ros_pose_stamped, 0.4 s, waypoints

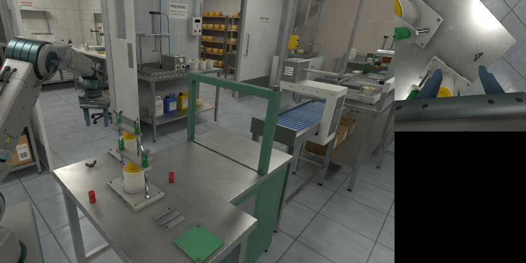R 461 450 246, 0 0 -100, -81 59 0, 66. Base. Camera 196 -613 663, 55 73 -40, 81 -59 4
pose: {position: {x: 0.4608, y: 0.4499, z: 0.2462}, orientation: {x: 0.455, y: -0.891, z: 0.001, w: 0.002}}
gripper: {position: 0.0657}
base: {forward: 0.0000, left: 0.0000, turn_left: 0.000}

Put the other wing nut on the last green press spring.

pose: {position: {x: 0.4337, y: 0.5316, z: 0.1762}, orientation: {x: 0.608, y: -0.794, z: 0.001, w: -0.002}}
base: {forward: -0.0001, left: 0.0000, turn_left: 0.001}
